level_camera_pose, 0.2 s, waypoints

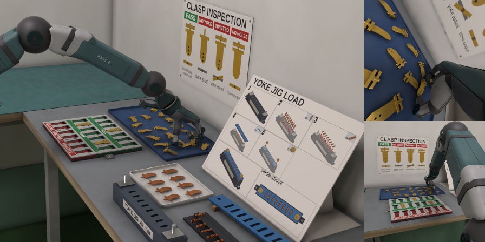R 60 667 1548, 16 96 -22, 82 0 57, 30, tips 16 16 107, 16 78 108, 6 43 74. Base. Camera 672, 2 35 94, 100 -6 0
R515667637516596478582500557030t500500500i500500500m500500500 B500500500

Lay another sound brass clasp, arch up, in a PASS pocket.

R515667637516596477582500558030
